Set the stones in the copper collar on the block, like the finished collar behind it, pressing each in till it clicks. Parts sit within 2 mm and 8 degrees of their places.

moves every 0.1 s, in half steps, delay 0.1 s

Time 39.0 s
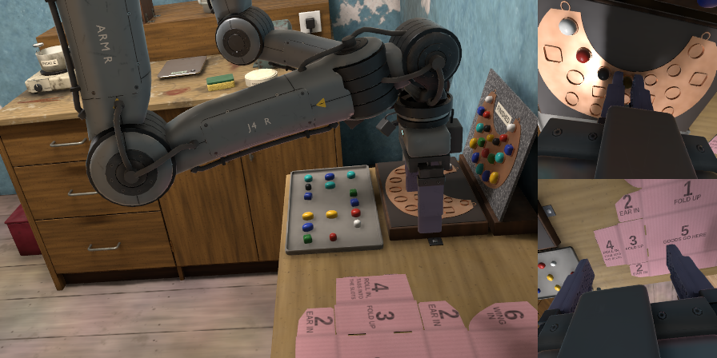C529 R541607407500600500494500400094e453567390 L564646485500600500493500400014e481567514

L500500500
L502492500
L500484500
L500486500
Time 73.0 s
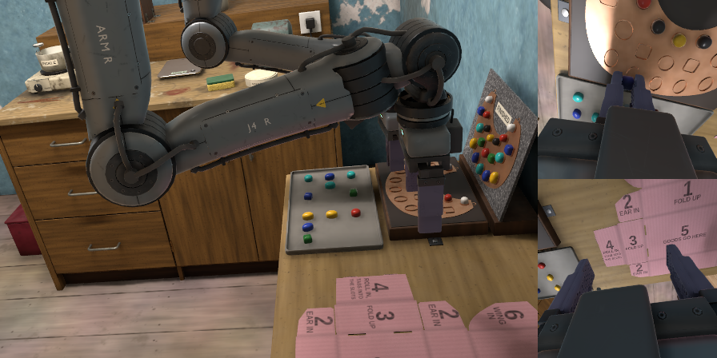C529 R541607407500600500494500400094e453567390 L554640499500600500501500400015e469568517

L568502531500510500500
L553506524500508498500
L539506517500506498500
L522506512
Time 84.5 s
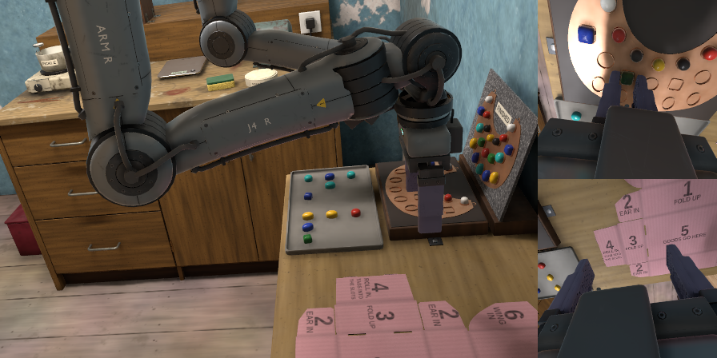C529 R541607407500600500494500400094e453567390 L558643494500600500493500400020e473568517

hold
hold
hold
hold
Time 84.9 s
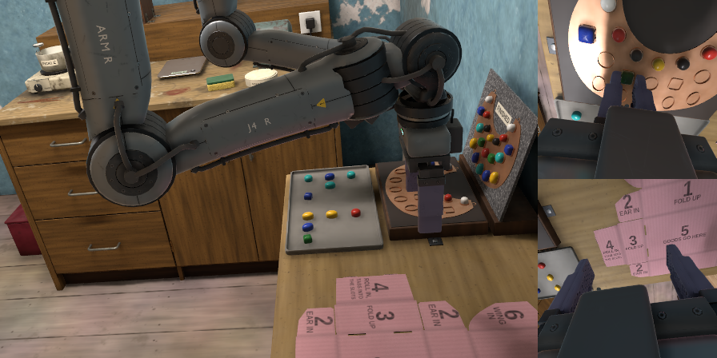C529 R541607407500600500494500400094e453567390 L558643494500600500493500400010e472568517

hold
L500502500
L500506500
L498512500
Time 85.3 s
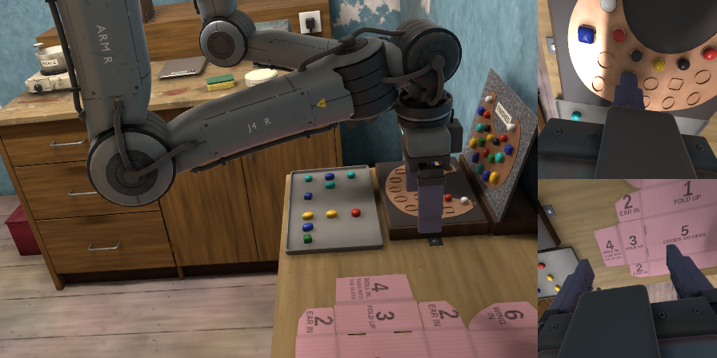C529 R541607407500600500494500400094e453567390 L558643494500600500493500400000e473568517

L496518501
L491524502
L489532502
L487536504
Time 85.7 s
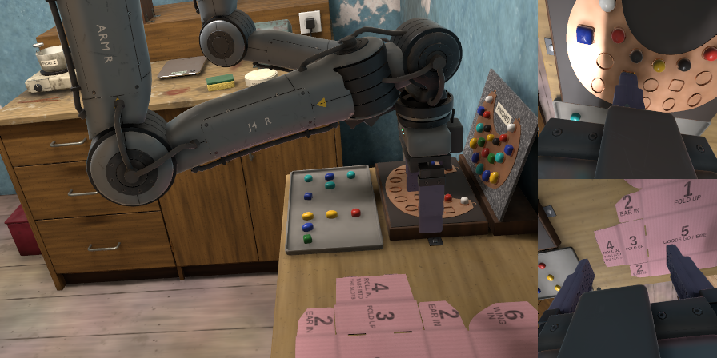C529 R541607407500600500494500400094e453567390 L558644494501600500493500400000e472568517

L487538504
hold
hold
L493516503
L496496499502500502524
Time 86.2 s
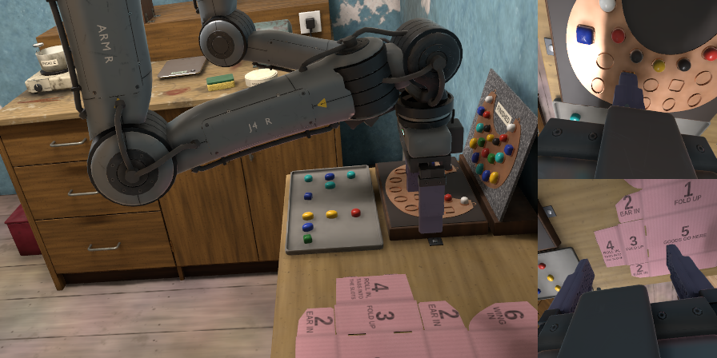C529 R541608407500600500494500400094e453567390 L558644494500600500493500400000e472568517

L487488492500498502500
L475484483500496500500
L454490471500496500500
L439494464500496500500
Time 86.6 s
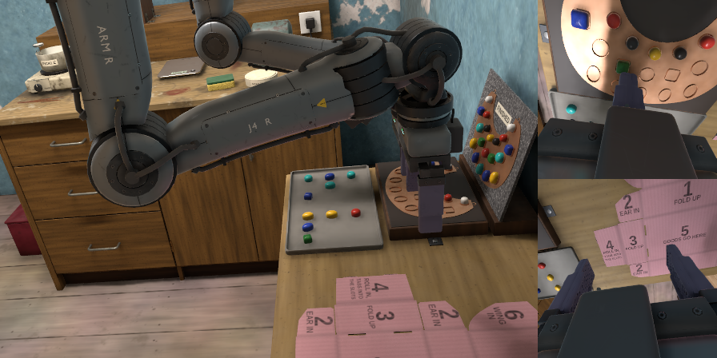C529 R541607407500600500494500400094e453568390 L553641491500600500495500400003e470568517

L429498456500494500500
L421500453500494500500
L419500453500494500500
L420502451500494500500
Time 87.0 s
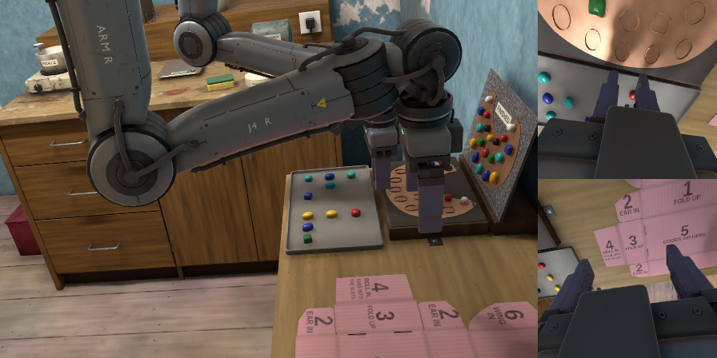C529 R541607407500600500494500400094e453567390 L537641482500600500499500400024e459567521

L420506451500494500500
L418506450500494500500
L418508450500494500500
L422510451498494500500
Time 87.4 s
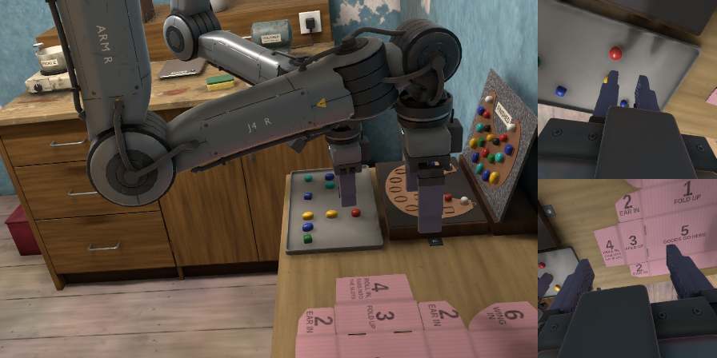C529 R541607407500600500494500400094e453567390 L519642471500600500504500400024e453566528

L429514456498496500500
L438516464500496502500
L453516471500496502500
L468516478500496500500
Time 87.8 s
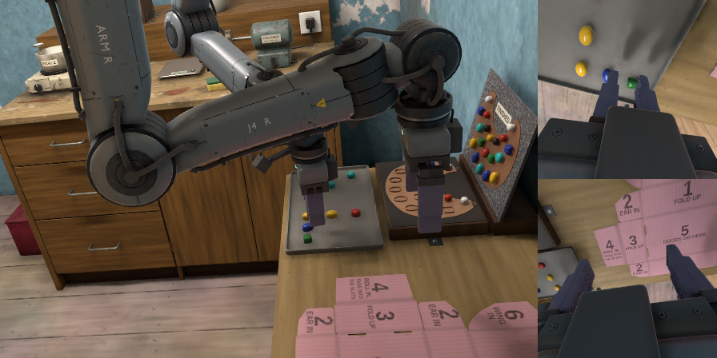C529 R541607407500600500494500400094e453567390 L503645461500600500508500400024e453565531

L482514488
L493510495
hold
hold
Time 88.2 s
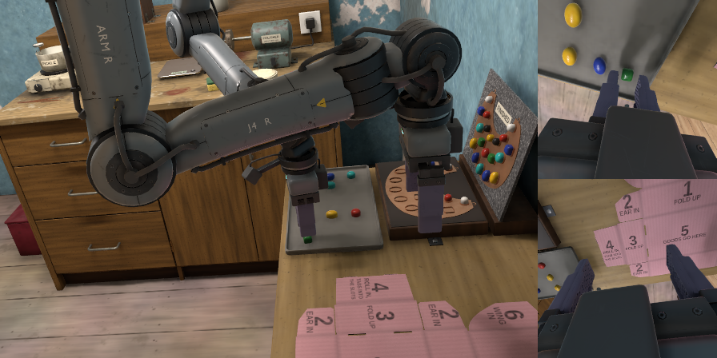C529 R541607407500600500494500400094e453567390 L500648459500600500509500400024e453565531

hold
L500508500500504500500
L500518500500506500500e502500498
L500520500500504500500e503500496
L502520500e501500494
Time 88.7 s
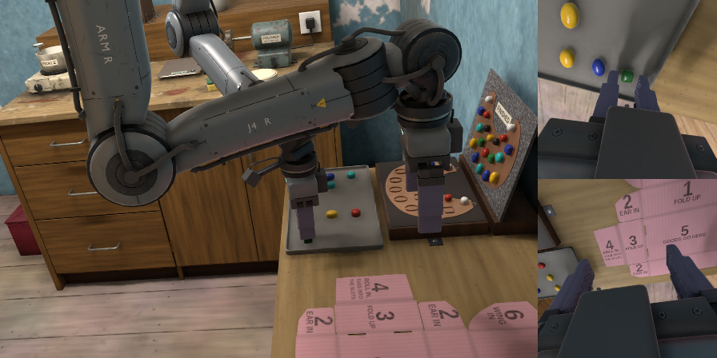C529 R541607407500600500494500400094e453567390 L500650460500600500507500400024e454565530

L500514500
L500508500
L500504500
hold
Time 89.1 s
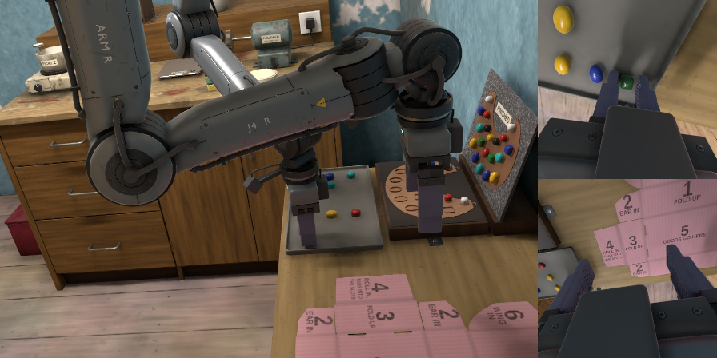C529 R541607407500600500494500400094e453567390 L500653460500600500506500400024e454565529

hold
L500500500500500500476
hold
hold
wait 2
